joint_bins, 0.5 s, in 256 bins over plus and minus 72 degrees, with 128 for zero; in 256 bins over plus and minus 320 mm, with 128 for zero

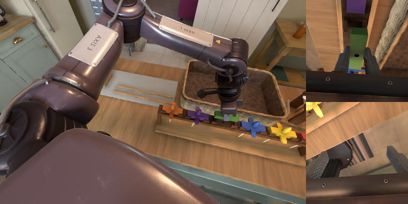R joints 140 50 -141 94 -80 29 122, 496 -367 1175, 0 0 -100, 0 -100 0, 110. L joints 103 20 -109 93 -54 9 99, 518 -34 1063, 12 -32 -94, 93 38 0, 25. Torso joints 839. Base. Head 36 54. Camera 115 40 1543, 47 35 -81, 59 -80 0

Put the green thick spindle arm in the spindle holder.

128 128 128 128 128 128 128 255 126 126 129 127 128 126 129 0 128 128 128 128 128 128
